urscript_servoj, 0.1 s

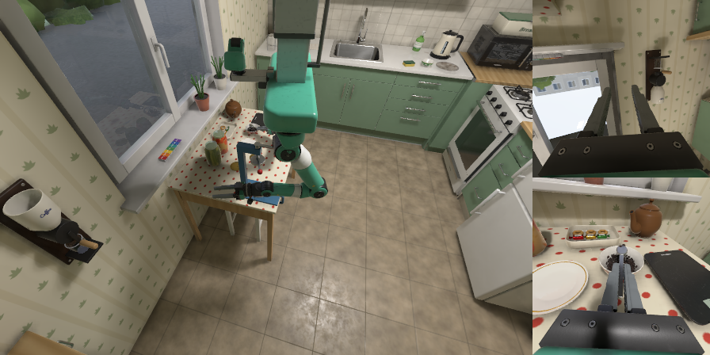R joints 91 3 66 -99 57 -103, 195 -569 75, 82 -47 -32, -50 -87 0, 8. L joints 6 -38 136 5 -14 -5, 318 228 285, 99 8 -10, -8 100 0, 38. Torso joints 324. Base. Camera 26 906 1174, 5 -66 -75, -100 -7 0
servoj([1.5894, 0.0457, 1.1570, -1.7303, 0.9976, -1.8059]) # right
rq_move(230) # right
servoj([0.1068, -0.6615, 2.3732, 0.0947, -0.2433, -0.0934]) # left
rq_move(135) # left
set_torso([0.324])
set_base([0.000, 0.000, 0.0000])

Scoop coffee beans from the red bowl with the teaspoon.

servoj([1.5732, 0.0505, 1.1748, -1.7434, 1.0029, -1.7803]) # right
rq_move(255) # right
servoj([0.1062, -0.6613, 2.3730, 0.0931, -0.2433, -0.0917]) # left
set_base([0.000, 0.000, -0.0001])
